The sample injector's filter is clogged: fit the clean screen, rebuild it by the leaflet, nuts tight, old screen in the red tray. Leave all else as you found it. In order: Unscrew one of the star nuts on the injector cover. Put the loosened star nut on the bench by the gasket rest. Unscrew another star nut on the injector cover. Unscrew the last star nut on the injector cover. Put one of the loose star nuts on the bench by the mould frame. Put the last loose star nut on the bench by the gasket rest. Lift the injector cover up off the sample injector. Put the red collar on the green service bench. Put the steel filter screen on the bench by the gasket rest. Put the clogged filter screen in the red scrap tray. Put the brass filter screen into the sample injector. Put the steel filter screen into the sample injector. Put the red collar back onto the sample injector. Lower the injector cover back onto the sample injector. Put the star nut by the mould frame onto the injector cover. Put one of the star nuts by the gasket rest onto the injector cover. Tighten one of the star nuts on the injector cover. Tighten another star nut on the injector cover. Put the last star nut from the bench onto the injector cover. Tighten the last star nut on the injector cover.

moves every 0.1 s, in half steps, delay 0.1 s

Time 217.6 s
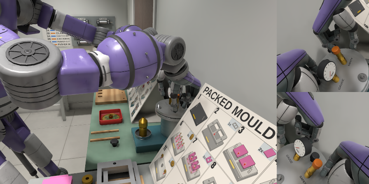C522 R535567386496600506579500562015t515522624i516561624m506543574r490540566e457523324 L527566411500600499410501543023t515478624i515423626m506457574r490460566e456523477

R538502477479508484500i498512502 L534504534528480490500i499505499e516482481
R522502451473518480500i497514502 L552506513527482492500
R496506442477522485500i497506500 L550504486510492498500i498495501
R468506459488520492500i498496500 L534502464491506503500i499492501
R456502491506508504500i500494500 L500500460476518509500i499492501
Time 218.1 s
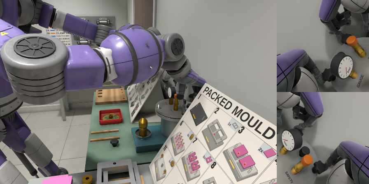C522 R539567379507599489584500554025t515522624i514581626m506543574r490540566e458521325 L536567416505599514405500532018t515478624i515433625m506457574r490460566e459521473

R465498521521494516500i501493500e493502486 L469500467472520510500i500496500
R488500543527482520500i502492499e511496517 L453500488479516508500
R516502554523476517500i501496499 L453502511i502505500
R538502539508482505500i500503500 L474502533508494497500i501507500
R548502514493494494500i499509502 L501504544521484494500i501507499
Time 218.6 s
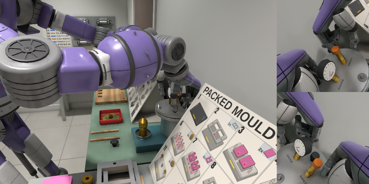C522 R535567386496600505579500562016t515522624i516562623m506543574r490540566e457522324 L527567411500600499410501543023t515478624i515424626m506457574r490460566e456523478

R538502477480506486500i498512502 L534504534529480491500i499504499
R522502449474516482500i497513502 L552506513527482492500
R494504443477522483500 L552504485510492498500i498494501
R470504460488522492500 L534504466491506503500i498490502
R459502492506510504500i500492500 L500502460477518508500i499491502
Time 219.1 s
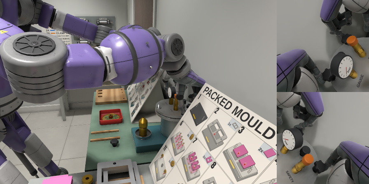C522 R539567379507599489584500554025t515522624i513581626m506543574r490540566e458520325 L536567416504599514405500532018t515478624i515433624m506457574r490460566e459521473

R463500522522494513500i501491500 L470498466474520510500i500495501
R487500545528480517500i502491499 L453498488479516508500
R511502558526474518500i501496499 L452502514i501504499e479508546
R528502547516478513500i500503500 L475502535508494497500i501505499
R538502527504486505500i499507501 L505502543523484492500i500505499
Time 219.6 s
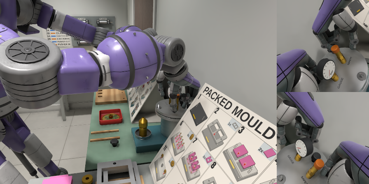C522 R534567386495600507579500562017t515522624i516565624m506543574r490540566e457522324 L527567411500600499410500543022t515478624i515424626m506457574r490460566e456524478

R539498502490490491500 L535502536530478489500
R537496491482490479500i500502501 L553504523529482491500
R524496491482494479500 L555506505519502495500i498491502
R509500497489496487500 L543504490506526500500i498489502
L526498471498536505500i499494501
